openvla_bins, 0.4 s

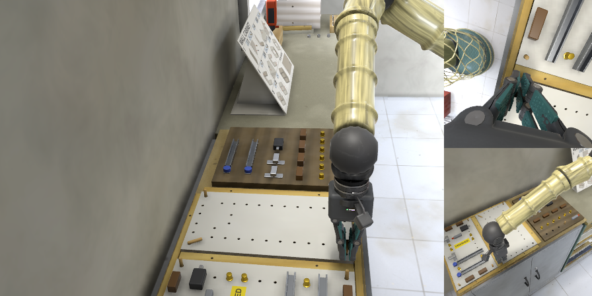R 256 200 990, 9 85 52, -98 -2 20, 6. Base. Camera 777, -9 -85 -52

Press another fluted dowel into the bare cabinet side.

128 130 131 128 128 128 0 128 128 128
